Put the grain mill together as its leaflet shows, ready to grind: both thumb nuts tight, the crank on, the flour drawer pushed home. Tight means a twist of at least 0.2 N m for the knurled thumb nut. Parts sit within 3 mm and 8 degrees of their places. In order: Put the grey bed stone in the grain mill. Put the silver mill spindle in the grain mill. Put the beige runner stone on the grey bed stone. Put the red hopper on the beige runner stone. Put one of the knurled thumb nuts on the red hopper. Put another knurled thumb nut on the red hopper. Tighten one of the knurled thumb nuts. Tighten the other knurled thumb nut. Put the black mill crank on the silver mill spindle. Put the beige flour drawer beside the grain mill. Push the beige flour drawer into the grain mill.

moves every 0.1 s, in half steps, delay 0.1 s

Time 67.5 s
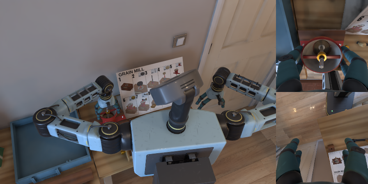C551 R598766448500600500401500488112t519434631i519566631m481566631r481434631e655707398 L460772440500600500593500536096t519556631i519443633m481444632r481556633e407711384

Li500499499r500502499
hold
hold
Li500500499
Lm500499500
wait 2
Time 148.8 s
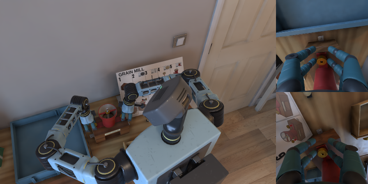C551 R483793447486599499504500400030t519476631i519523631m481523631r481477631e567726456 L436793431513599504471500596031t519523631i519476631m481477630r481523630e415724355

R502498503500466500500t500503499i500495499m500495499r500504499 L501500490500466500500t500496500i500504500m500503500r500497500e494496490
Rt500513496i500479493m500480493r500519494 L501500495500484500500t500487496i500520494m500520494r500481494
R502498499t500504500i500495500m500495500r500504500 Lt500495500i500505500m500505500r500496500
Ri500498501m500502501r500497501 Li500503501m500499501r500502501
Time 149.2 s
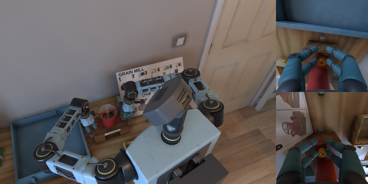C551 R483793448487599496523500403012t519485629i519513629m481518630r481482630e566726456 L436793430512599507452500588013t519515629i519486629m481482630r481518630e413724352

Rt500500502i500502503 Lt500499502i500499503
Rt500503499i500495499m500491497r500508498 Lt500492497i500513495m500517494r500484494
Rt500516493i500476488m500472487r500528488 Lt500481490i500530483m500534482r500467483
Rt500525485i500463474m500458474r500541475 Lt500477485i500536474m500541473r500459474
